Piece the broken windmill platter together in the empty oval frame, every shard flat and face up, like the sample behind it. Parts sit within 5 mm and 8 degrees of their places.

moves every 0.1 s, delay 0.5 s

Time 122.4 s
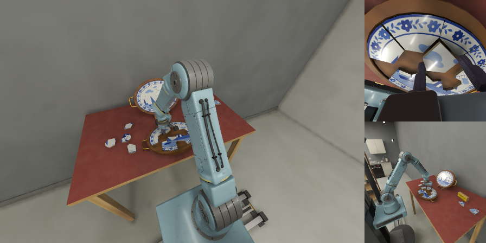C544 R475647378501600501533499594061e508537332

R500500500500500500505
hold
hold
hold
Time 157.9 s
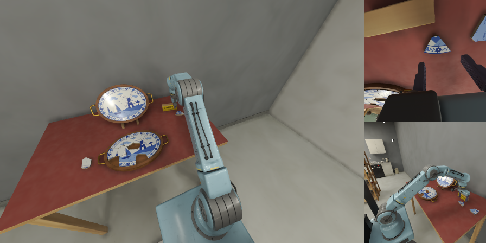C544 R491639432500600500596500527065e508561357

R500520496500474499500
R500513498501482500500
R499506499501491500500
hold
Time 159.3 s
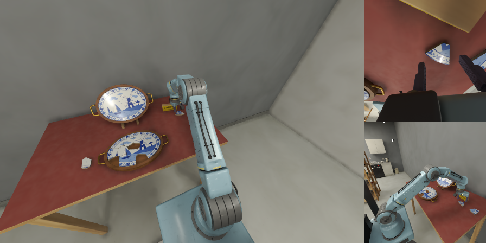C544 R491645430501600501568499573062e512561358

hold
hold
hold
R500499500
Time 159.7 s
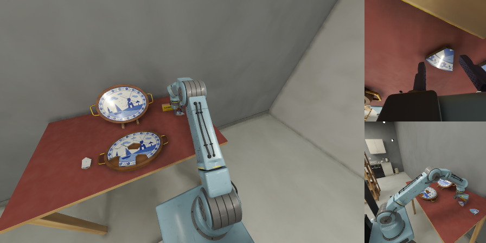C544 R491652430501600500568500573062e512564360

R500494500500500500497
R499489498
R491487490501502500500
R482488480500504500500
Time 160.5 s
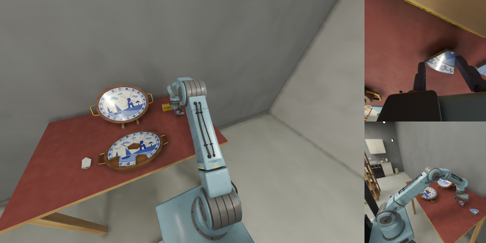C544 R490650429501600500569500573054e512564360

R460495454500507500500
R460496454499507500500
R460497455499507500500
R460497455500507500500
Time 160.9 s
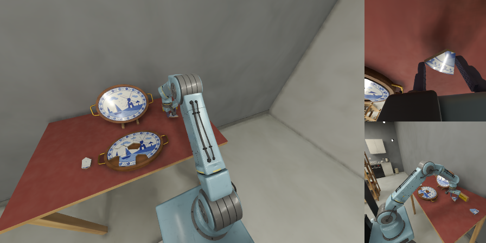C544 R477645414501600500575499567054e506554351

R461498455500507500500
R460499454500507500500
R460500455500507500500
R461500455499507500500
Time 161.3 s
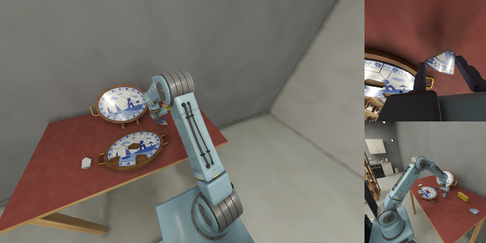C544 R459643394500600500582500558054e496547339

R460500454499507500500
R460501454500507500500
R461503456500507500500
R460503455500507500500
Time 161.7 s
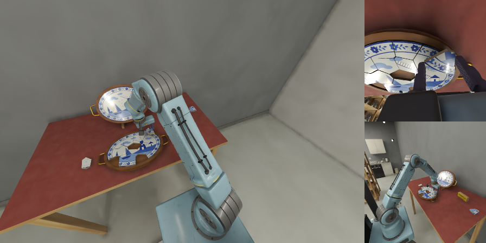C544 R441643374500600501587499549054e486543327

R461504456500507500500
R465504459500506500500
R473504469500505500500
R482503480499503500500
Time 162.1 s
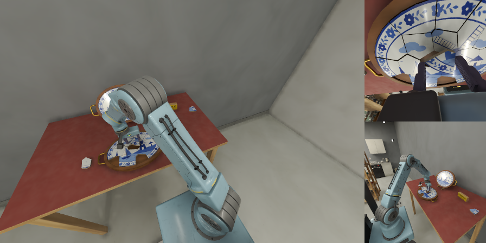C544 R424643354500600501592499539054e477543316

R491502491499502500500
R498501497
hold
hold
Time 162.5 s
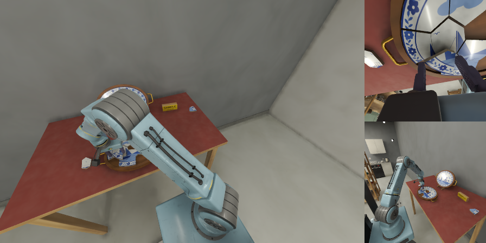C544 R407645336501600501596499529054e467546306

R501502500
R501505499
R501506499
R500506500
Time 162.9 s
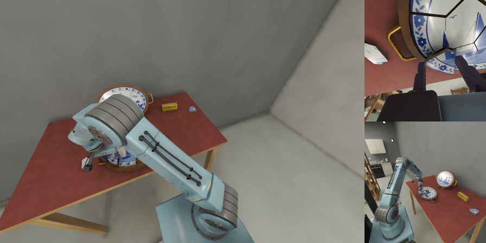C544 R404645332501600500596499526054e464548303

R500505501
R500503501
R500501500501500500500
hold
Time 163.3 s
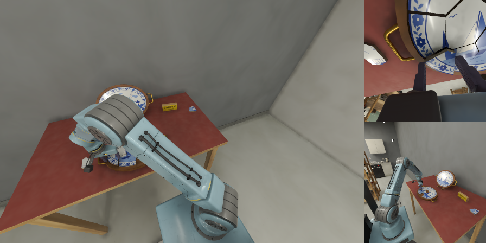C544 R404647332501600500596499526054e463548303

hold
hold
R500500500500500500504
hold
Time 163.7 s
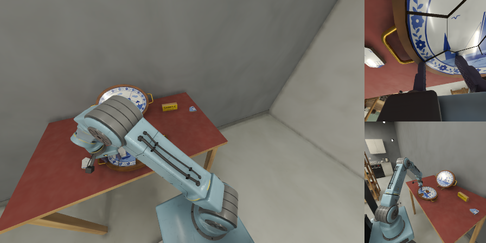C544 R404649332501600500596499526054e463549304

R500498500
R499493500
R493489498500494500509
R483486496500484500500
R469488493500473500500
R456492490500463500500
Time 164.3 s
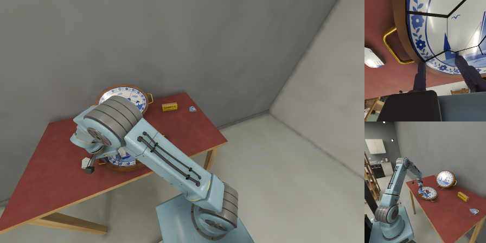C544 R404649332501600501596499526054e462549303

R449499488500458500500
R449504488500458500500
R457507490500465500500
R470508493500475500500
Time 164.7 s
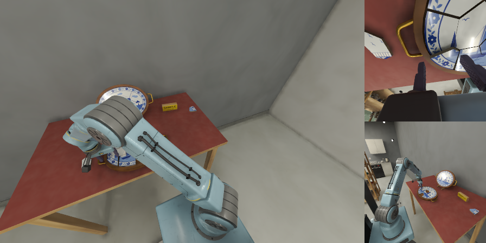C544 R399644331501600501591499542064e462549303

R482506495500484501500
hold
R499501500
R500500501500500500500
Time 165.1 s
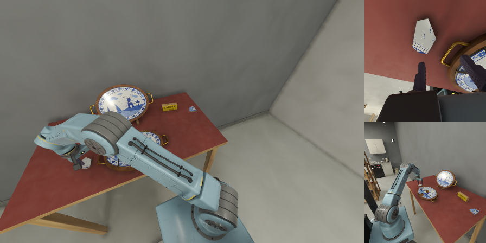C544 R377643326501600501550498587063e452563306

hold
R500500500
R500504500
R499512500
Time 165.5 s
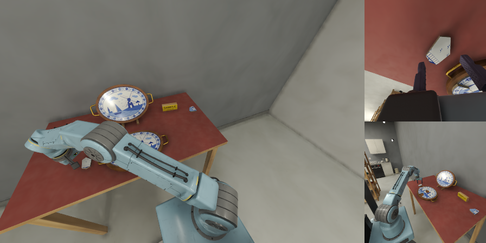C544 R370645325500600501532499595064e446572306

R499517501
R500516500
R501512500
R500508500
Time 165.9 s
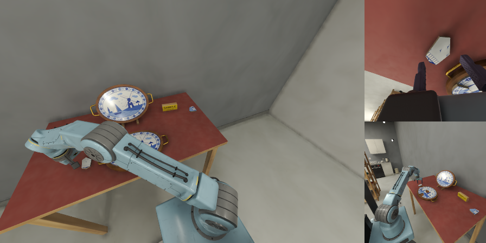C544 R370645325500600501532499595064e446572306

R500504501500500500489
R500501500
hold
hold
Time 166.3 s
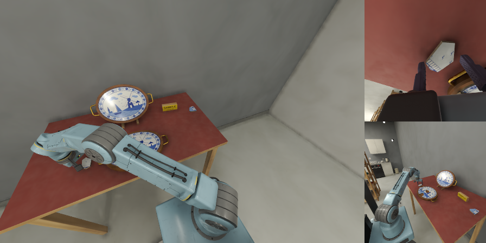C544 R370652325501600501532499595064e445575306

R500497500
R500491500
R506486502500497500500
R516484506500491500500
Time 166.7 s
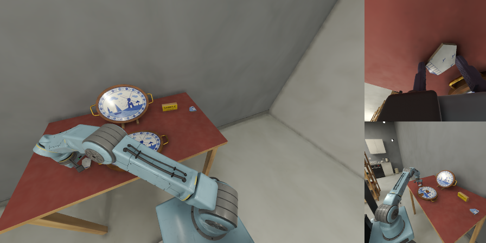C544 R370654325501600501532499595055e445576307

R529485512500484500500
R542486516500479500500
R550488519500476500500
R553491520500474500500
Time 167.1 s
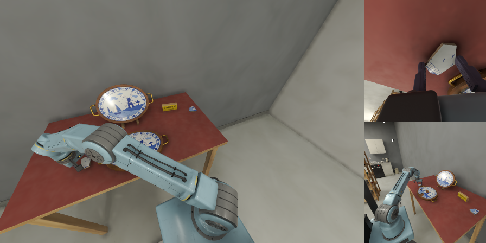C544 R371651325501600501531499595055e445575307

R553494521500474500500
R553496520500475500500
R553498520500475500500
R554500521500474499500
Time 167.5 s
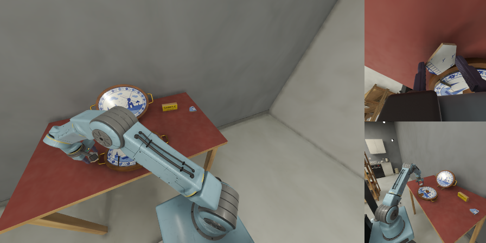C544 R385645331500600501505499600055e455562311

R552503521500475499500
R549505519500477500500
R542505516500480500500
R531505512500485500500
